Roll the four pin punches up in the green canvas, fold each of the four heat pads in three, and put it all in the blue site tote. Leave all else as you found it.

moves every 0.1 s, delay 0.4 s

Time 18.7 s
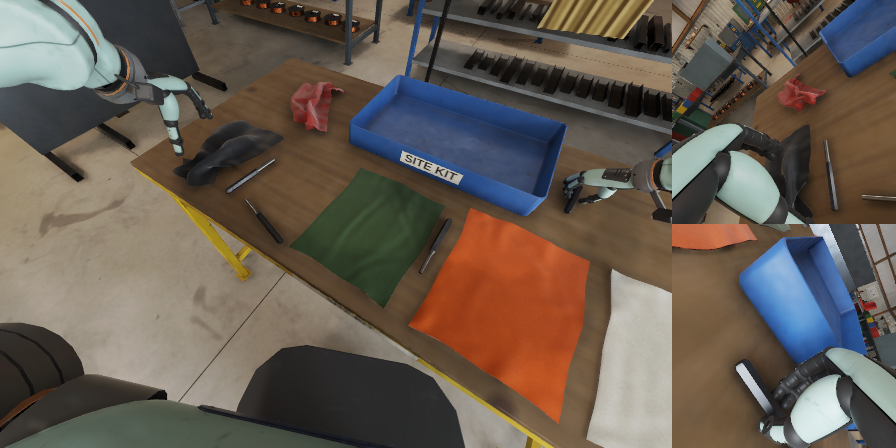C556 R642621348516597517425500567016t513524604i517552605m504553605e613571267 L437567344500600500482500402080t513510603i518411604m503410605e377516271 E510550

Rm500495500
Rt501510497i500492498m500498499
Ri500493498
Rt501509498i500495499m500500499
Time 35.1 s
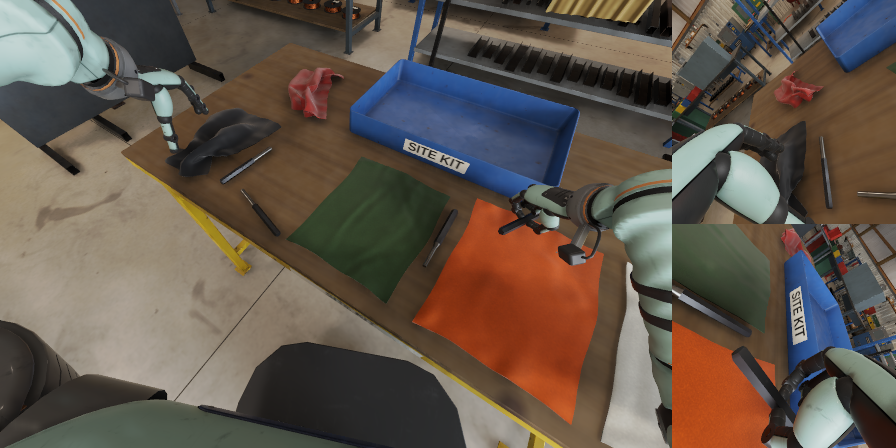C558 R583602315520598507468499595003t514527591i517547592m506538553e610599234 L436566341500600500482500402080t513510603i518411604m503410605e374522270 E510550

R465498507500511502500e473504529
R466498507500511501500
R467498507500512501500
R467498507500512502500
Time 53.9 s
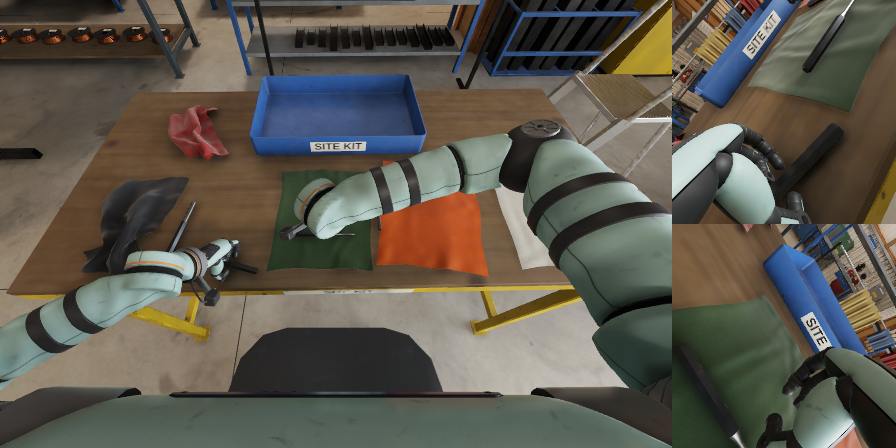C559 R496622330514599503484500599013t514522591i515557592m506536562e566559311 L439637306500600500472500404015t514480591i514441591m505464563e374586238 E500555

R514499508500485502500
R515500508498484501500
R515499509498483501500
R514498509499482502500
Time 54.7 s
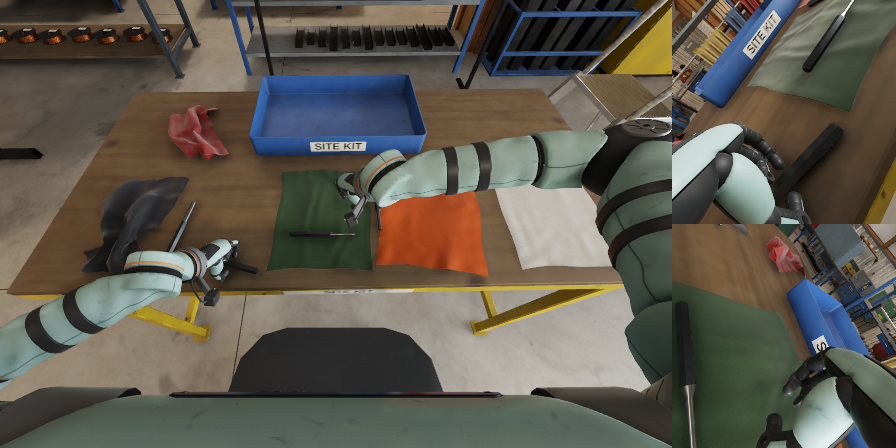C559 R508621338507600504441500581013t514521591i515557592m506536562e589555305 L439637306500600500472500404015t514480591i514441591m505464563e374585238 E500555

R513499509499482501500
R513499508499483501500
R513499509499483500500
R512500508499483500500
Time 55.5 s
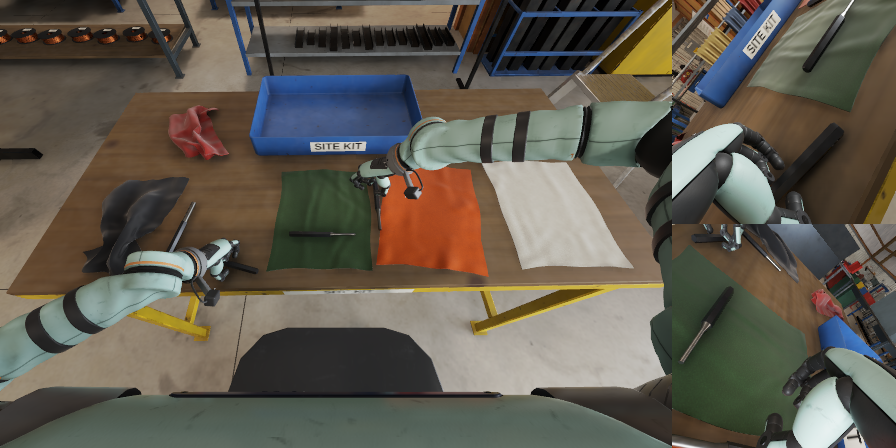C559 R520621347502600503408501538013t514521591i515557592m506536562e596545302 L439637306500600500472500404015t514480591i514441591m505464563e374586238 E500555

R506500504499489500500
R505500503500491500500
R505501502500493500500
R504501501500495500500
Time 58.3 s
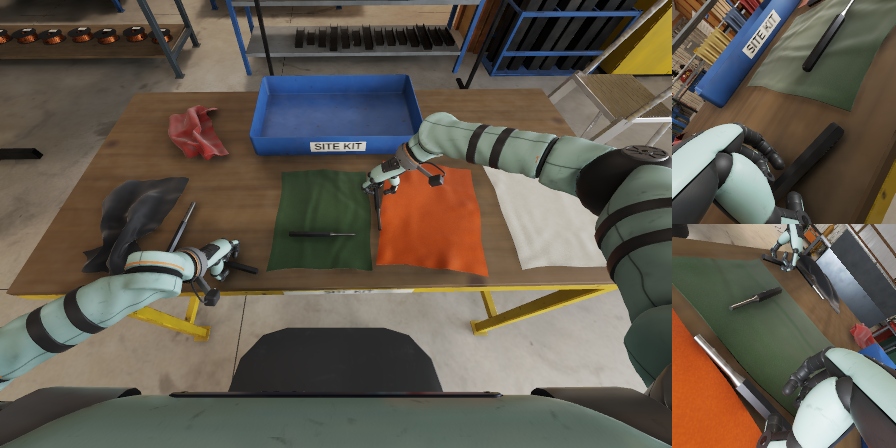C559 R527632352500600500400500499013t514521591i515557592m506536562e592562302 L439638306500600500472500404015t514480591i514441591m505464563e374586238 E500555

Li501505500
Li501505500
Li501506500
Lt500499500i500505500
Lt500498500i500505500
Lt500497500i500502500
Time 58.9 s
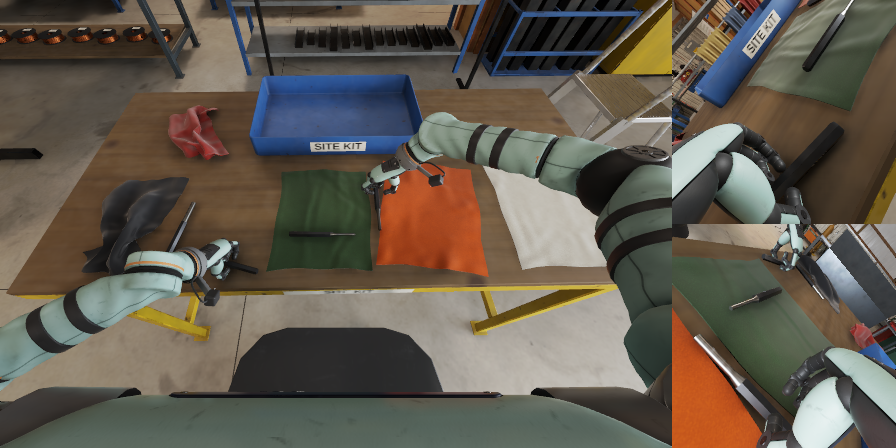C559 R527632352500600500400500499013t514521591i515557592m506536562e592562302 L439638306500600500472500404009t514476591i514444592m505464562e374586238 E500555

Lt500500499i500502499
Lt500498498i501504497m500500499
Lt501495497i502507496m500500497
L501499499t501493497i502508496
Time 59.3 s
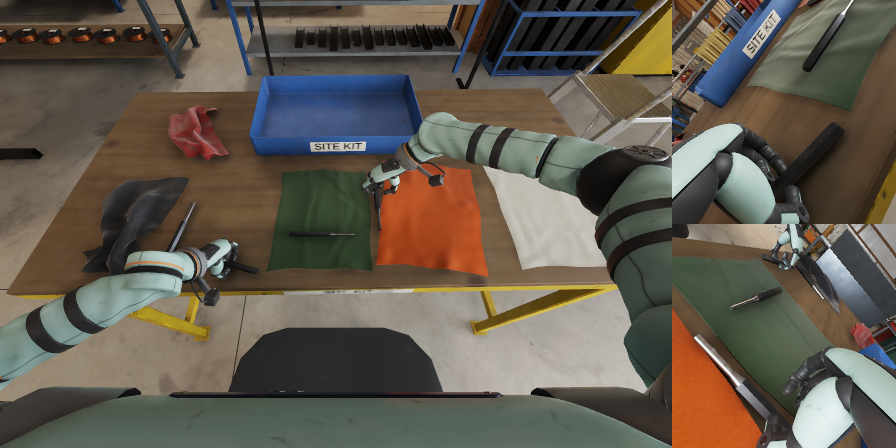C559 R527632352500600500400500499013t514521591i515557592m506536562e592562302 L439638306500600500472500404005t515474591i515450593m505464562e374586238 E500555

L501499499t501492497m500500497
Lm500500497
Li500507497
Lm500500497
hold
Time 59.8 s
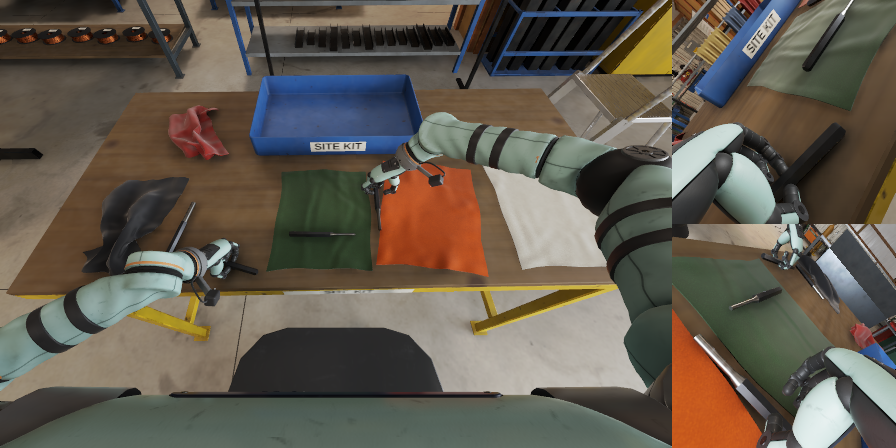C559 R527632352500600500400500499013t514521591i515557592m506536562e592562302 L439638306500600500472500404003t515474590i516451591m505464560e374586238 E500555

L500499499
Lm500500498
hold
hold
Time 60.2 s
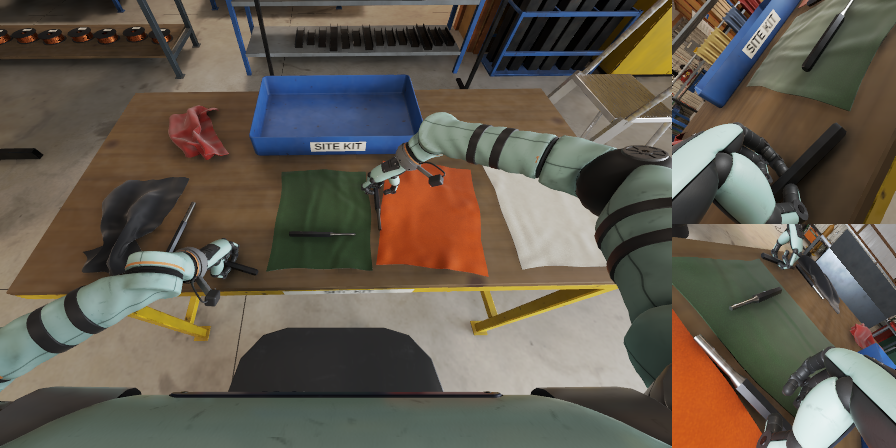C559 R527632353500600500400500499013t514521591i515557592m506536562e592562302 L439638306500600500472500404003t515474590i515452591m505464557e374586238 E500555

Lm500499498
hold
hold
hold
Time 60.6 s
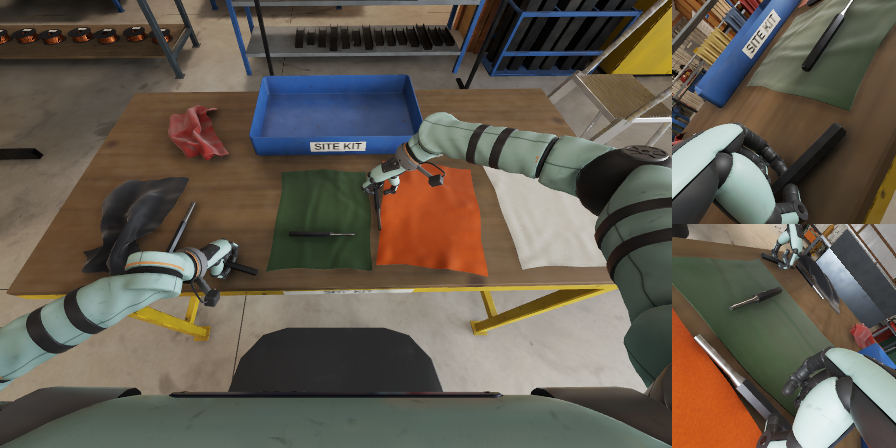C559 R527632353500600500400500499013t514521591i515557592m506536562e592562302 L439638306500600500472500404003t515474590i515452591m505463554e374586238 E500555

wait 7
L500498499
L500496499
L501493499
L501491499
L501490499
L500489499
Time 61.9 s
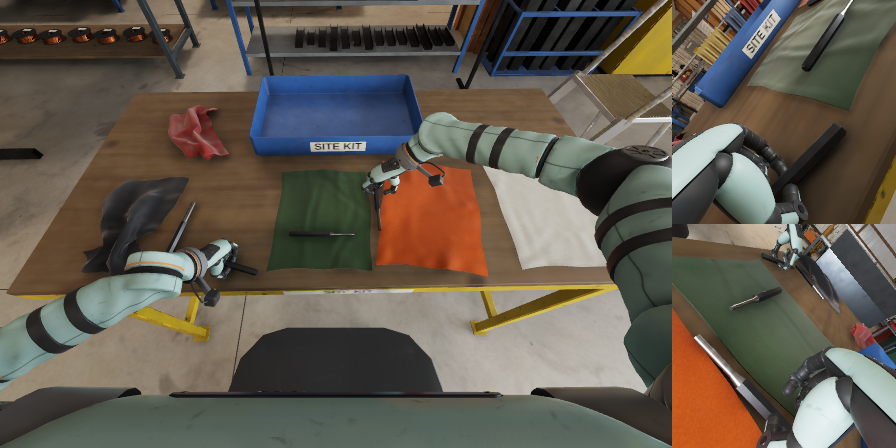C559 R527632353500600500400500499013t514521591i515557592m506536562e592562302 L439638306500600500472500404003t515474590i515452591m505463553e374586238 E500555

L500488499
L501488499
L501492499
hold
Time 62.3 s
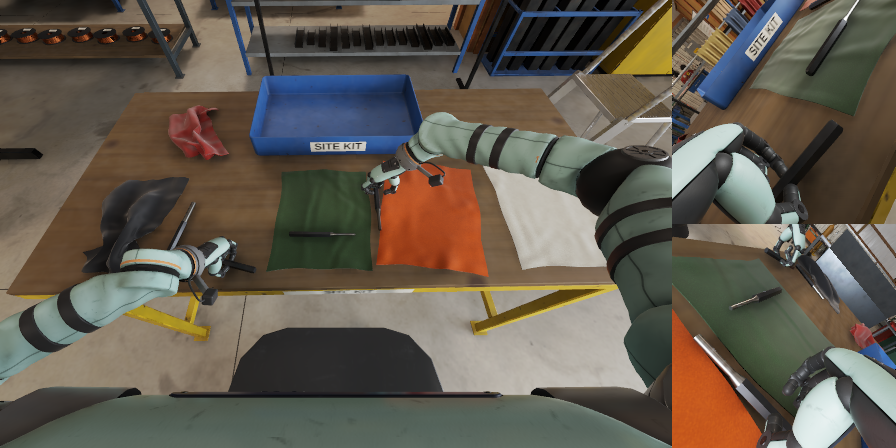C559 R527632352500600500400500499013t514521591i515557592m506536562e592562302 L439635306500600500472500404003t515474591i515453591m505463553e373584238 E500555

hold
hold
Rt500502499i500498499 L508496502500499500500t501492496i501505498
Rt500505498i500495498m500500499 L516493505500498500500
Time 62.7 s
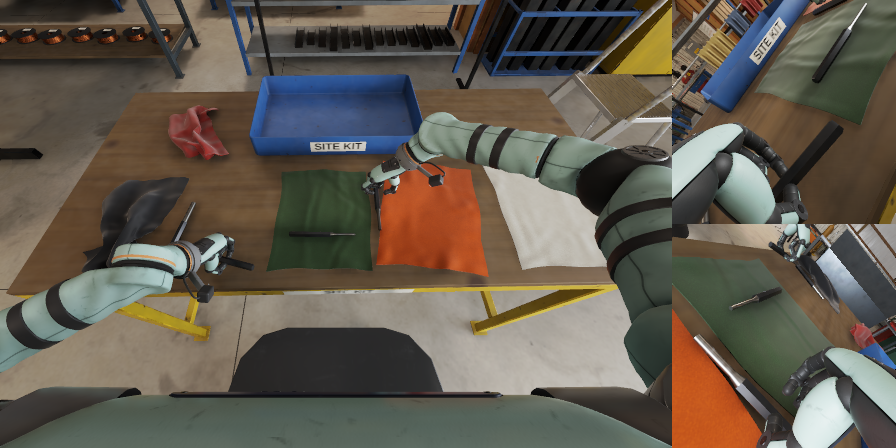C559 R527632352500600500400500499013t514521591i515557592m506536562e592562302 L439631306500600500472500404003t515474591i515453591m505463553e372582239 E500555

R500499499500501500500t500502499i500498499m500501500 L523491507500497500500
R499500499t501505499i501496499m500500498 L529491509500496501500t501491496i501507497
Rt500499501i500502501m500500501 L531492511500495501500
R500500500500501500500 L531492511500495500500
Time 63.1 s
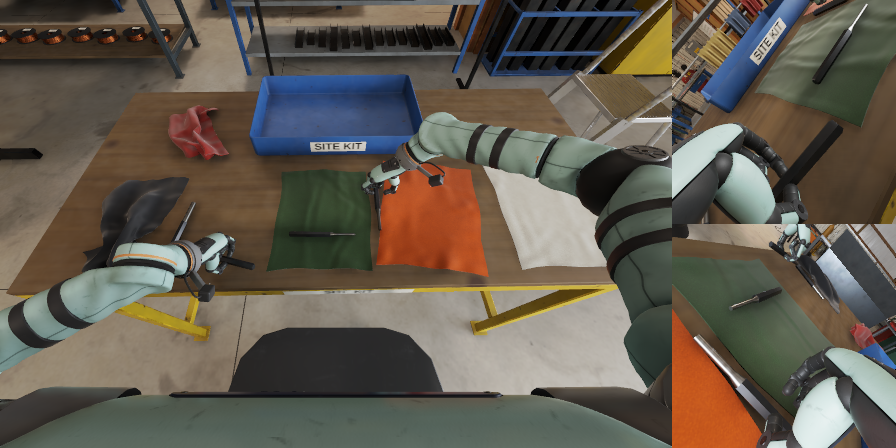C559 R527632352500600500400500499012t514522591i515557591m506536562e592562302 L440631307500600500473500404003t515474590i515452591m505463553e373584241 E500555

L531493510500496501500
R499499499 L531495510500496501500
R499500498 L531496511501496500500
L530497512501496500500
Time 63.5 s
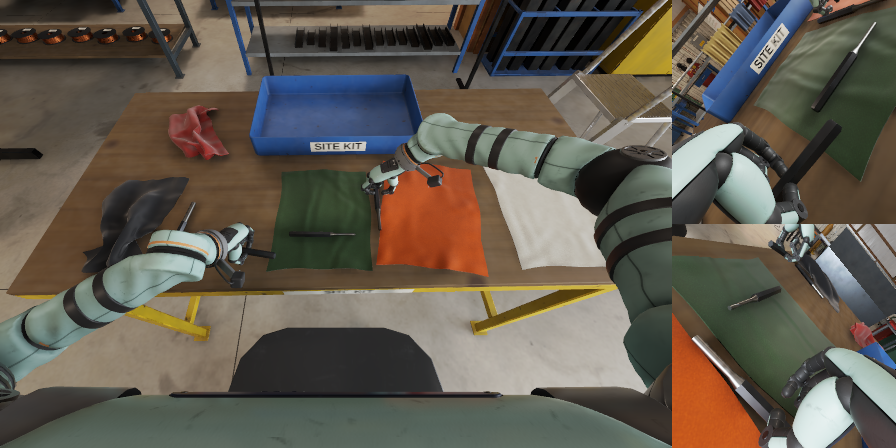C559 R527632352500600500400500500006t515526590i515553590m506536561e592562302 L452628311499600500479500402003t515473590i515452592m505463553e383595251 E500555

R500500499 L532499514500495501500
L533500515500495501500
R500500499 L533501516501495501500
R500500499 L532502516501495500500e535502519
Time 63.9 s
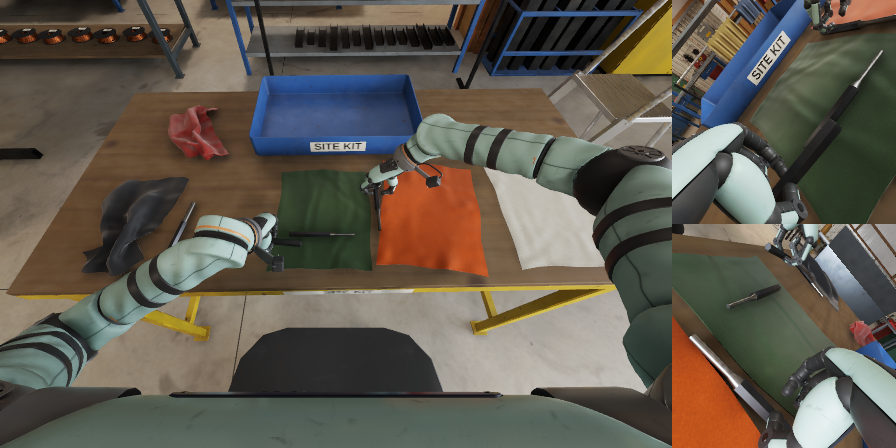C559 R526633352500600500400500501010t514524590i515556591m506536563e591562302 L465626316499600500485500401002t515473590i515452592m505463553e398604261 E500555

R500500499 L530504513500496500500e530499517
R500501498 L526505511501496500500e526498513
R499502498 L520506507
R499503499 L513507503
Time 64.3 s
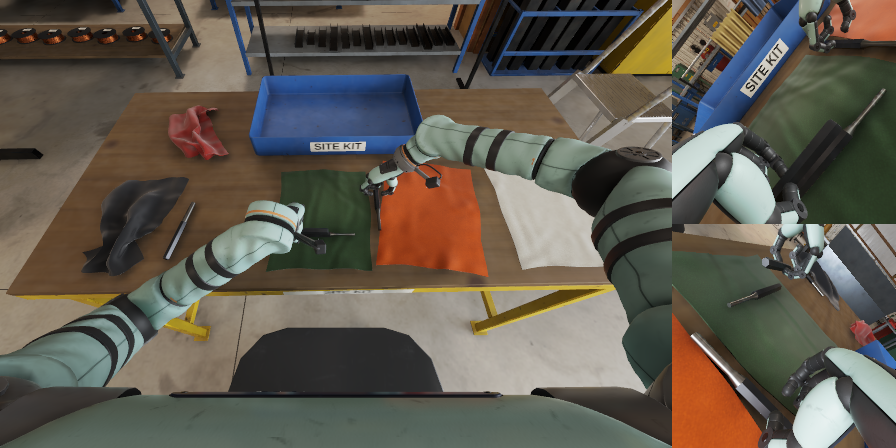C559 R526633353500600500400500501010t514524590i515556591m506536563e591563302 L480627323497600500493499400002t515473590i515452592m505463553e416609270 E500555

R499505499 L507509500
R499506498 L503509500
L500505500500500500500
hold
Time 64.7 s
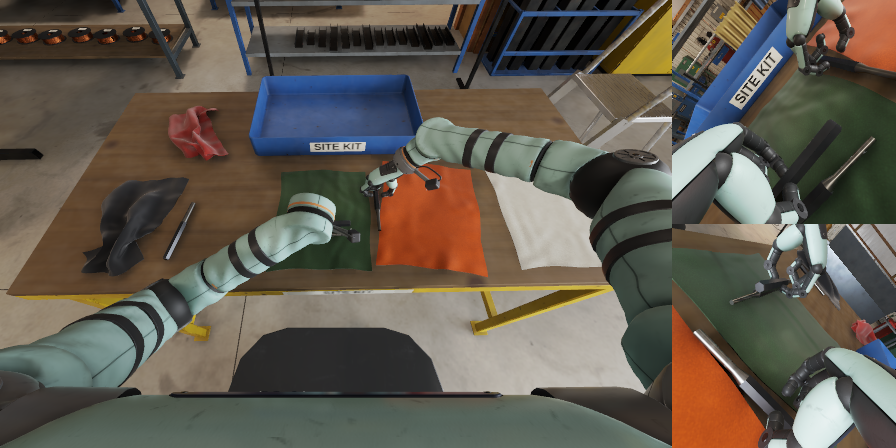C559 R526635352500600500400500501010t514524590i515556591m506536563e591564302 L491630328496600500498500400002t515473590i515452592m505463553e427609275 E500555

hold
R500499499
hold
hold
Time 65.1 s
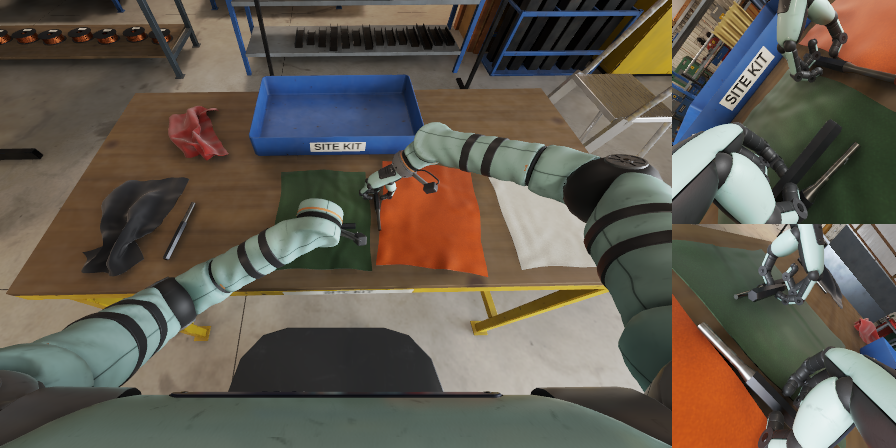C559 R526637352500600500400500501010t514524590i515556591m506536563e590565301 L494634329496600500498500400002t515473590i515452592m505463553e429609276 E500555

L500498499
hold
R499498499
R498497499 L499498498
Li502508496
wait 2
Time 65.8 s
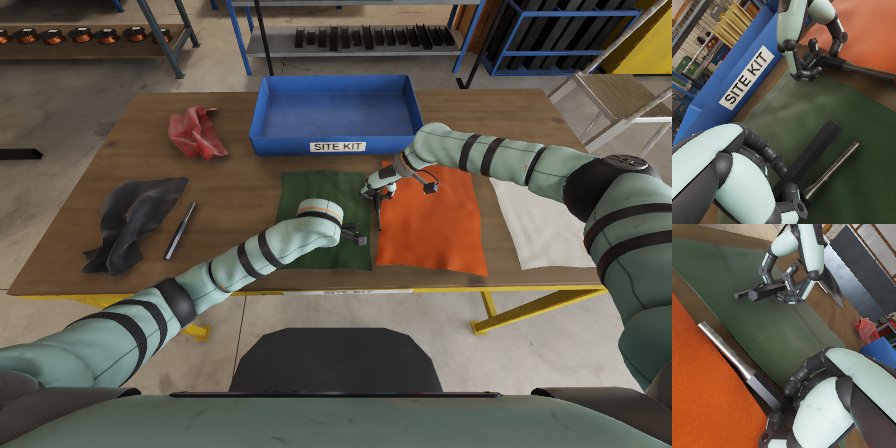C559 R526637352500600500400500501010t514524590i515556591m506536563e590566301 L494634329497600500498500400002t515473590i515452592m505463553e429609276 E500555

L500499499t501496498i500504498
Lt501500500i499500500
Lt500501500i499499500
L499498499t500501500i499498500
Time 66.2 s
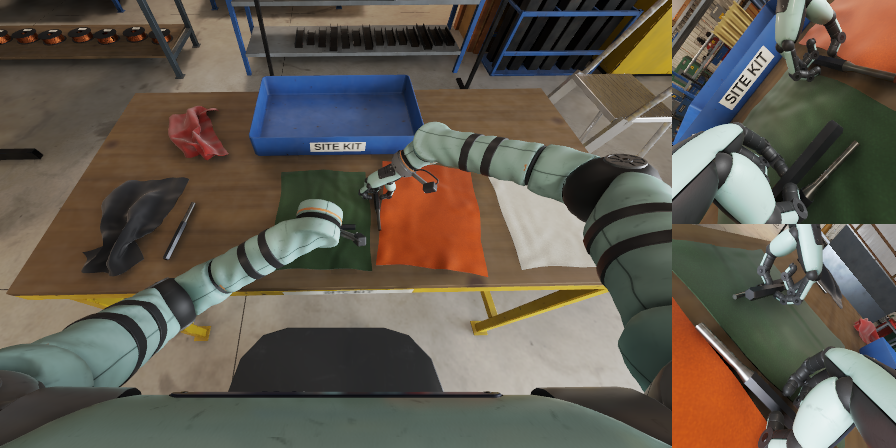C559 R526637352500600500400500501010t514524590i515556591m506536563e590565302 L494634329497600500498500400002t515473590i516452592m505463553e428609276 E500555

Lt499502499i499498499
Lt499505501i499493500m500501503
Lt499504500m500501506
Lt500502500i500495500m500501506
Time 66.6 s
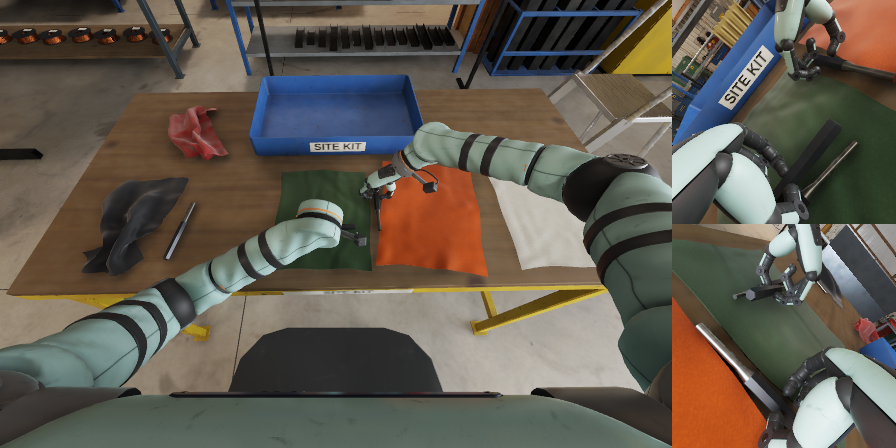C559 R526637352500600500400500501010t514524590i515556591m506536563e590565302 L494635329496600500498500400004t515474591i516451593m505463553e428609276 E500555

Lm500500505
Lt500499500i500499499m500500504
hold
Lm500500502
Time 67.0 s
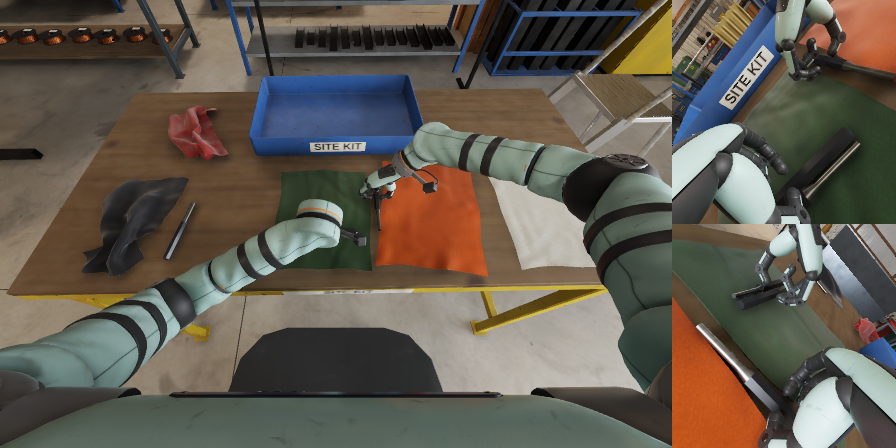C559 R526637353500600500400500501010t514524590i515556591m506536563e590565302 L494634329497600500498500400010t514478591i515446592m505464555e428609276 E500555

hold
hold
hold
hold
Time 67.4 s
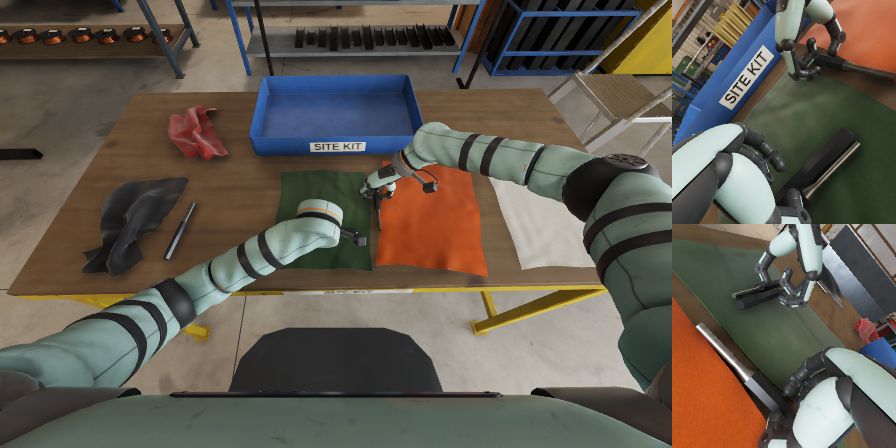C559 R526637353500600500400500501010t514524590i515556591m506536563e590565302 L494634329497600500498500400011t514478591i515444591m505464561e428609276 E500555

Le494492511
L500498499e485478527
Le482467536
Le484460538
Le489456537
Le494453535
Le499451533
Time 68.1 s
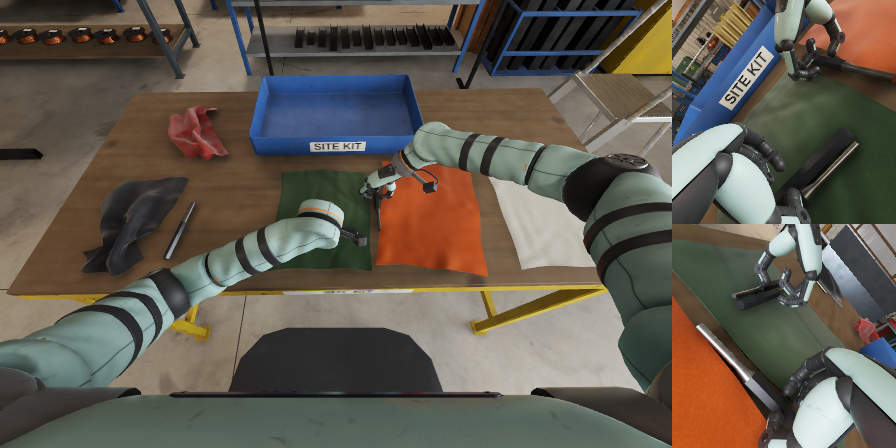C559 R526637353500600500400500501010t514524590i515556591m506536563e590565302 L494634329496600500498500400011t514478591i515444591m505464562e425605281 E500555

Le505450529
Le505465518
L499498499
R499499498
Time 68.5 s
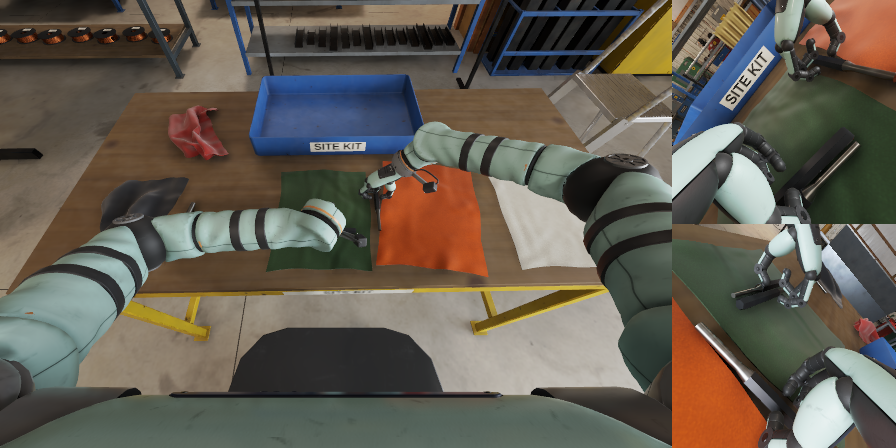C559 R526637352500600500400500501010t514524590i515556591m506536563e590565301 L494634328496600501498501400011t514478591i515443591m505464562e420587297 E500555

hold
hold
L499488499t500502500i500498500
L497477499
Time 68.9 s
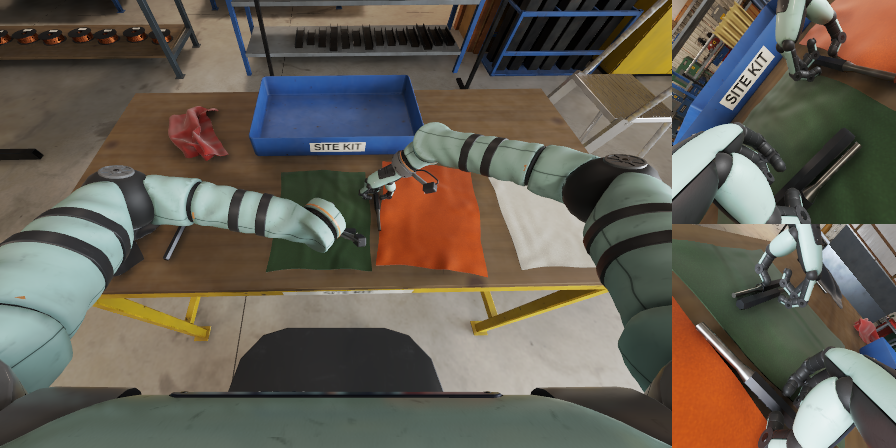C559 R526637352500600500400500501010t514524590i515556591m506536563e590566301 L494635328497600500498500400011t514478591i515443591m505464562e422573305 E500555

L494474499t500502500
L490476499
L486482498500502500500
L482488498500505500500e478487497
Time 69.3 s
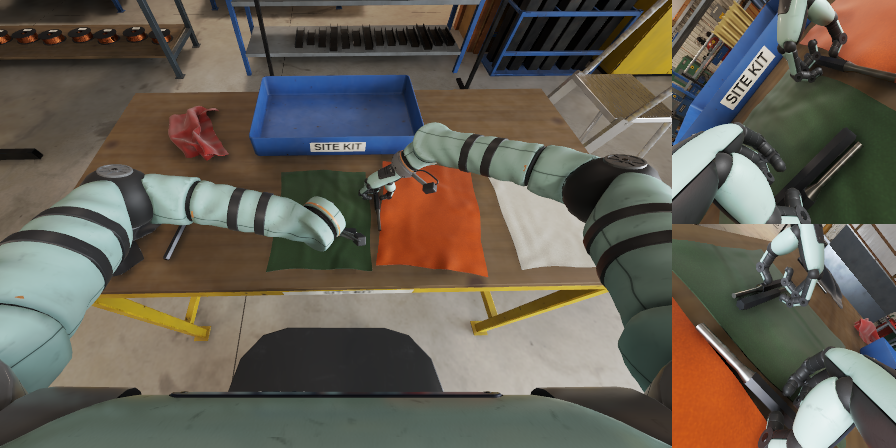C559 R526637352500600500400500501010t514524590i515556591m506536563e590566301 L494633328497600500498500400011t514478591i515443591m505464562e421572305 E500555

L476492498500509499500
L472493498500512499500
L468493497499514499500
L466494497499515499500
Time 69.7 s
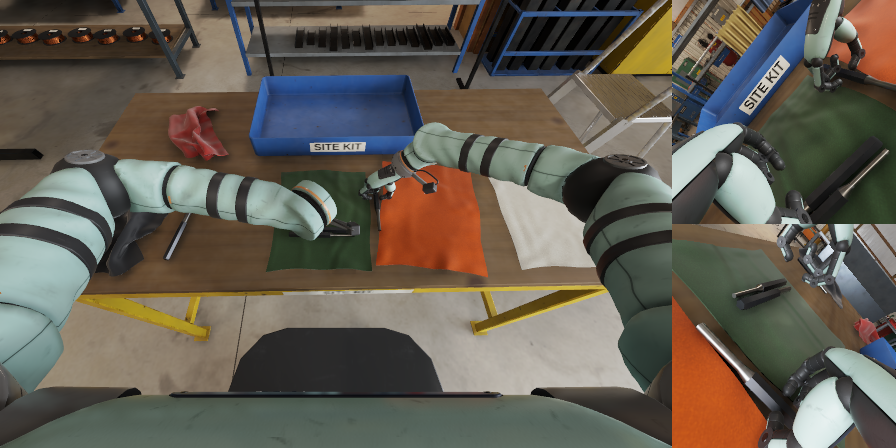C559 R526637352500600500400500501010t514524590i515556591m506536563e590566301 L489623328497600500497500400014t514480591i515442591m505464562e416566305 E500555

L465495497500517499500
L464496497500518499500
L464496497499518499500
L464497498499518500500
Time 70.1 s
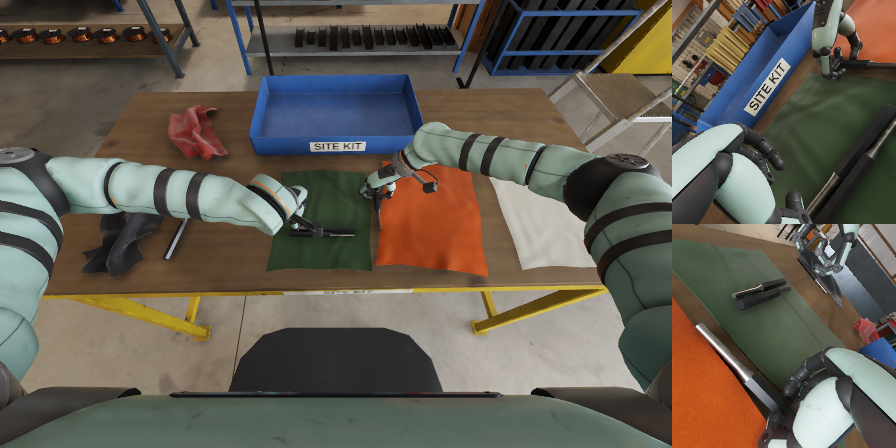C559 R526637352500600500400500501010t514524590i515556591m506536563e590565301 L477620328498600500480500402014t514480591i515442591m505464562e400560299 E500555

L466497498499517500500e479473475
L469498498499516499500
L472498498500516499500
L473499498500516500500
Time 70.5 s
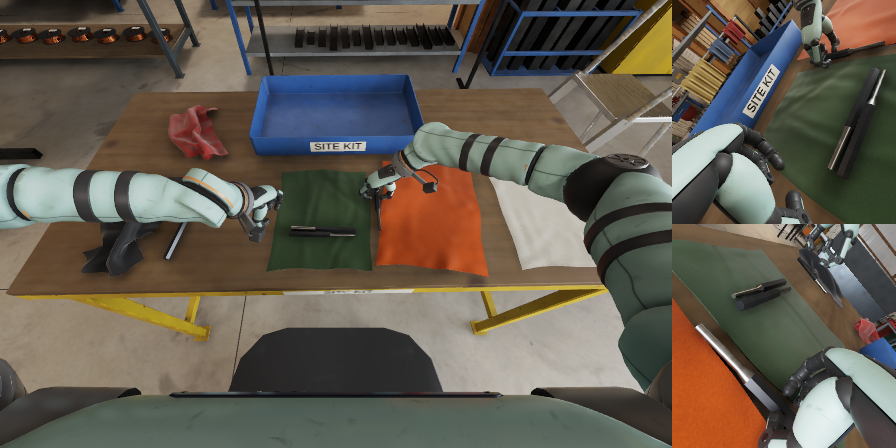C559 R526637352500600500400500501010t514524590i515556591m506536563e590565302 L462618327500600500454500411014t514480591i515442591m505464562e383552286 E500555

L473499498499516500500
L472499499499517500500
L471500500500518501500
L471500501501518501500
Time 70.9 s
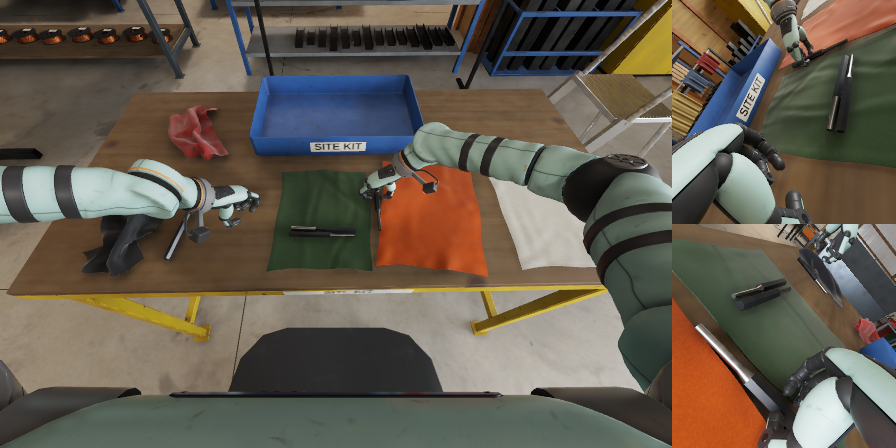C559 R526637352500600500400500501010t514524590i515556591m506536563e590566302 L448618327500600500433500426014t514480591i515442591m505464562e375542275 E500555

L472500500500519500500
L472500499500519499500
L473501499500519500500
L474501499500518500500
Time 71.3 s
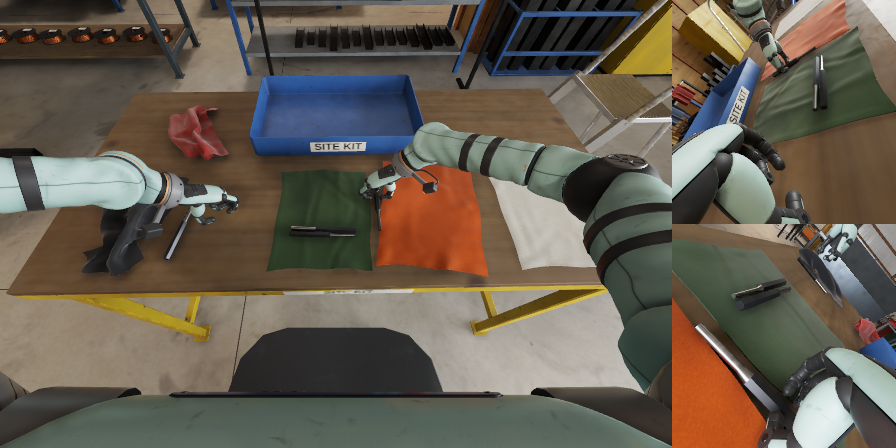C559 R526637352500600500400500501010t514523590i515556591m506536563e590565302 L434619327500600499416499445014t514480591i515442591m505464562e373535270 E500555

L475501500500517500500
L477502500500516500500
L479502500500514500500
L482503500500513501500
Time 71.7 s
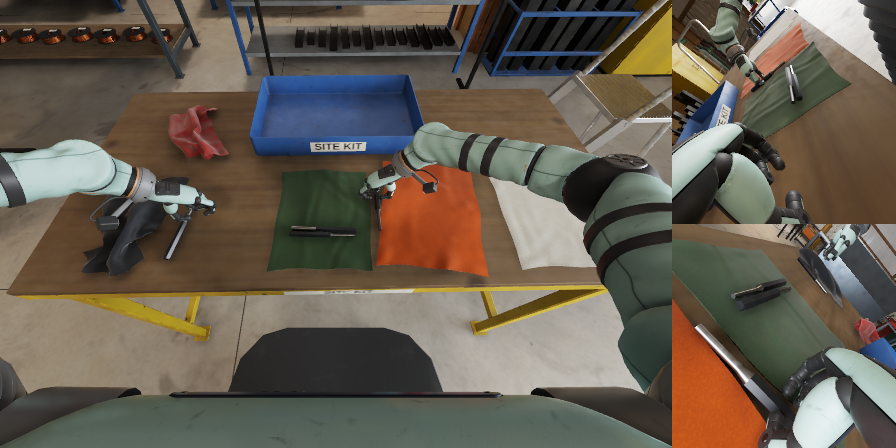C559 R526637352500600500400500501010t514523591i515556591m506536563e590565302 L422619327500600500404500471014t514480591i515442591m505464562e371539266 E500555

L485503500500511501500
L487504499499509501500
L491505499500507501500
L494506499500504501500
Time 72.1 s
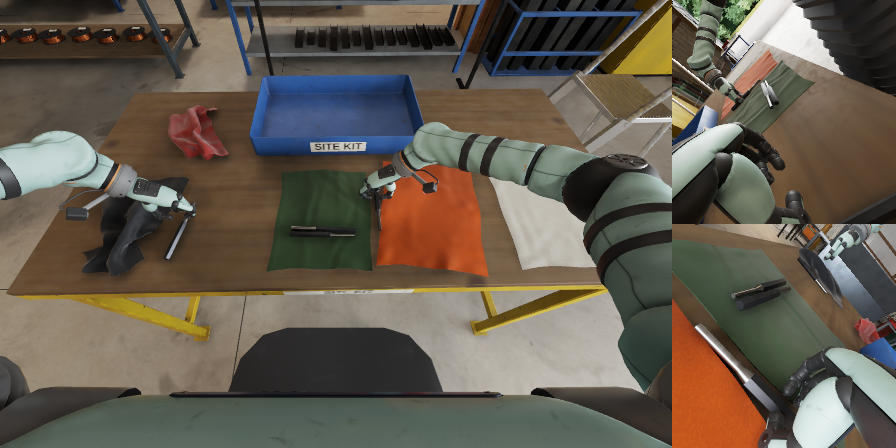C559 R526637352500600500400500501010t514523591i515556591m506536563e590565302 L411621327501600500400501495014t514480591i515442591m505464562e371542267 E500555

L497509499500502500500
L500513499
L501515499e502516503
L501513500e502517502
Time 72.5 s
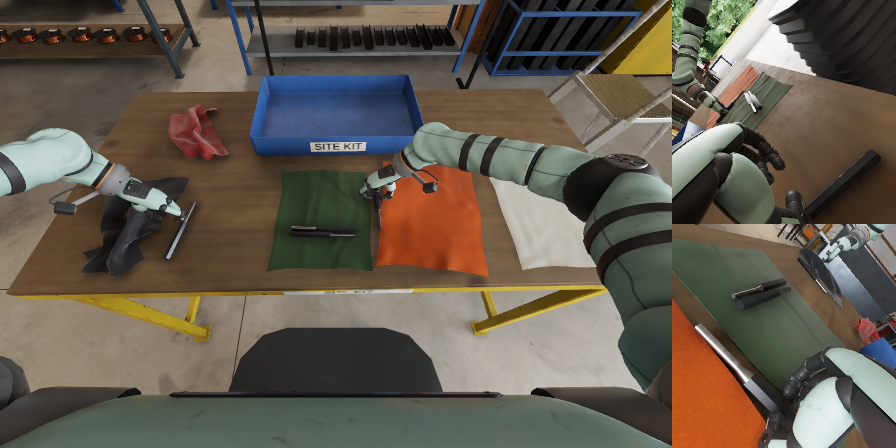C559 R526637352500600500400500501010t514523591i515556591m506536563e590565302 L405623328500600500400500510014t514480591i515442591m505464562e372545270 E500555

L501507499500500501500e502510502
L501501499e501504501
hold
hold
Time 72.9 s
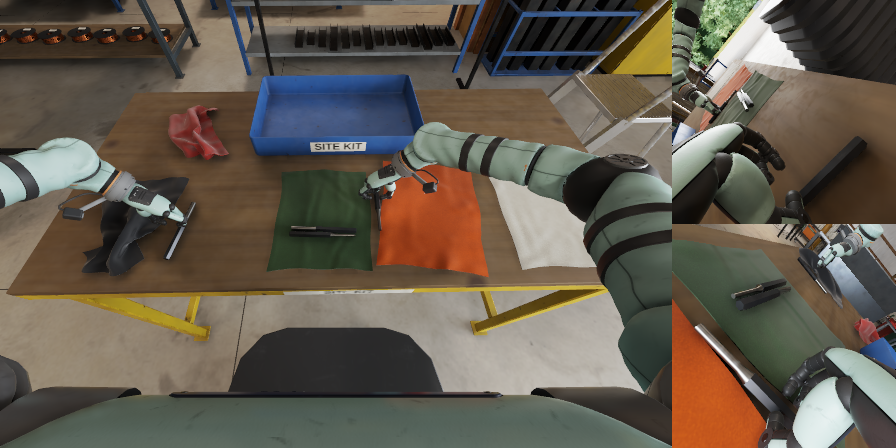C559 R526637352500600500400500501010t514523591i515556591m506536563e590565302 L404629328501600500401501512014t514480591i515442591m505464562e372550271 E500555

hold
hold
R501499499
R501500499
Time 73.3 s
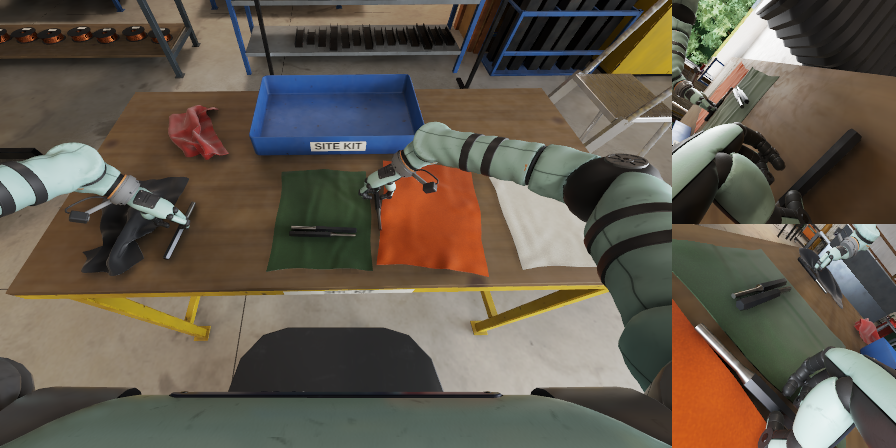C559 R526637352500600500400500501010t514523591i515556591m506536563e590565302 L404631328500600499401500512014t514480591i515442591m505464562e373552271 E500555

R501501499
hold
hold
hold
hold
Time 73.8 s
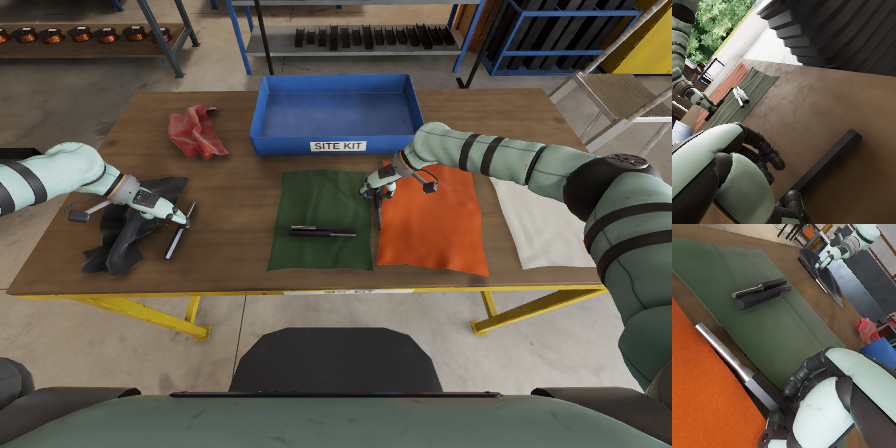C559 R526637352500600500400500501010t514523590i515556591m506536563e590565301 L404631328500600500401500512014t514480591i515442591m505464562e373552271 E500555

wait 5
Rt500499500
hold
hold
Ri500496500
hold
Ri500496500
R501499499i500495500
hold
Ri500495500
Ri501495500
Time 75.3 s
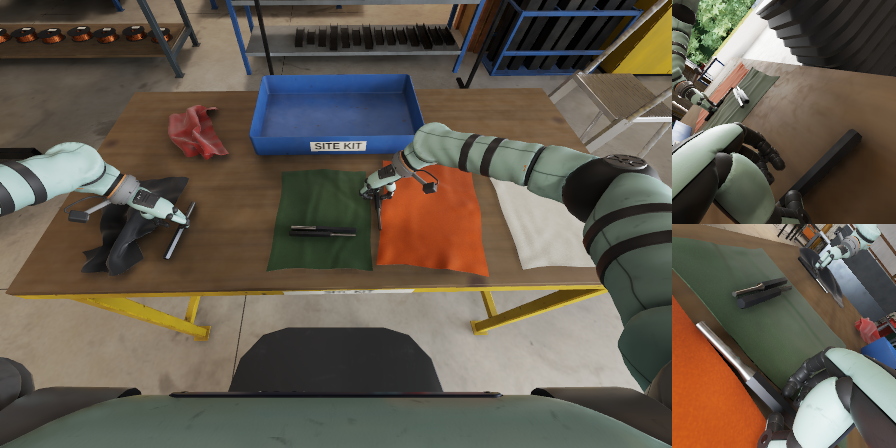C559 R526637352500600500400500501010t514523590i515553591m506536563e590566301 L404631328500600500401500512014t514480591i515442591m505464562e373552271 E500555

Rt500501500i500499500
Rt500505499i500497498m500500499
Rt501509497i501494496m500500497
Rt501510496i502492495
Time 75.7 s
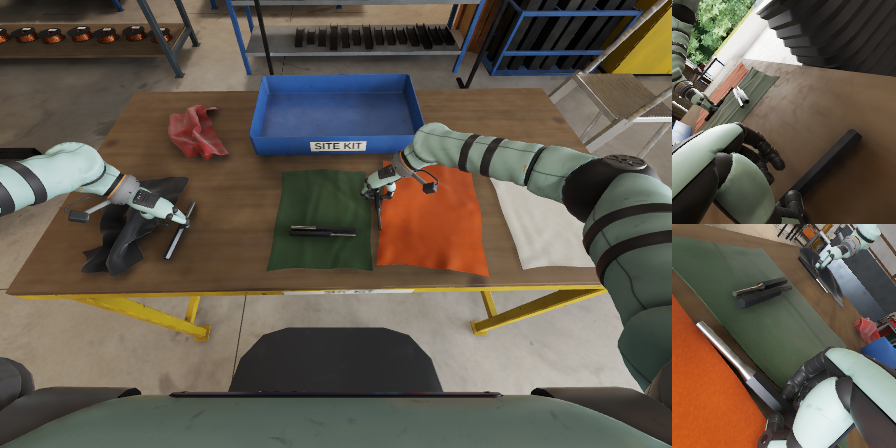C559 R526638352500600500400500501008t514523590i515549592m506536563e590566301 L404631328500600500401500512014t514480591i515442591m505464562e373552271 E500555

R500499498m500500497
Rm500500497
Rt501507498i501493497
Rt500503499i499496499m500500497
hold
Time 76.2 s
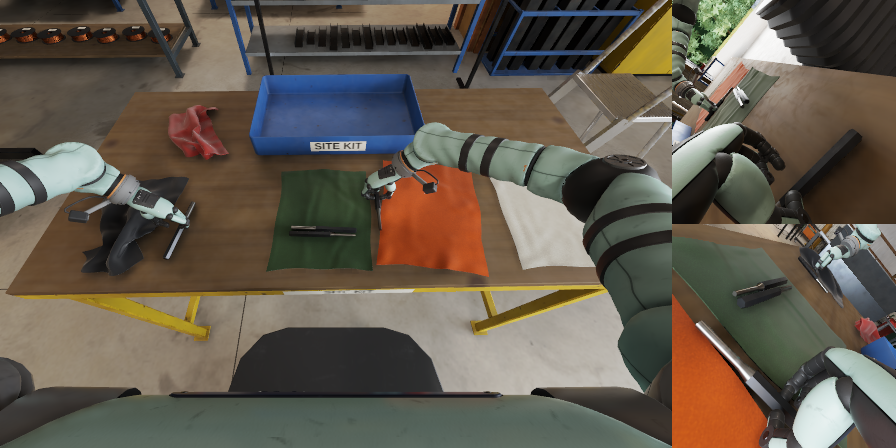C559 R526638352500600500400500501004t515525590i516547591m506536560e590566301 L404631328500600500401500512014t514480591i515442591m505464562e373552271 E500555

hold
Rt500504498i501495497
hold
R501499499t501505498i502493497m500501500
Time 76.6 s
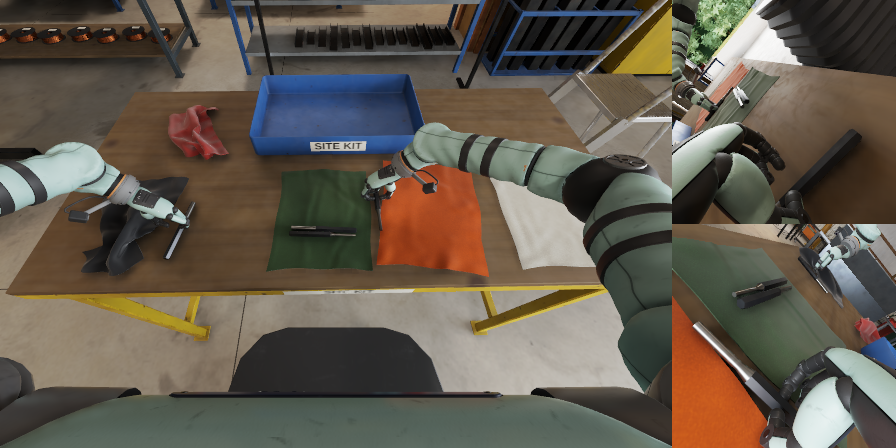C559 R526637352500600500400500501004t515526590i516548592m506536557e590566301 L404631328500600500401500512014t514480591i515442591m505464562e373552271 E500555

hold
hold
hold
R501499499t500507497i500492495m500500498
hold
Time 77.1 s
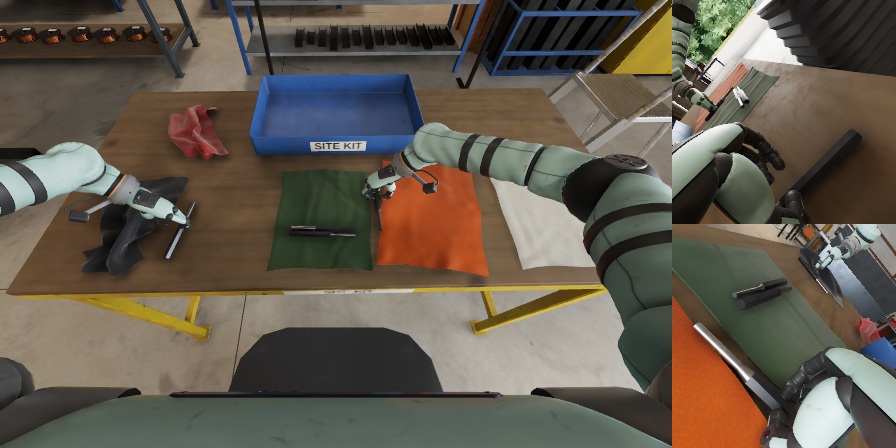C559 R526637352500600500400500501004t514526590i516548592m506537556e590566301 L404631328500600500401500512014t514480591i515442591m505464562e373552271 E500555

Rt500508497i500491495
hold
Rt501504498i501495498
hold
R501499499t501503498i501496498m500500502
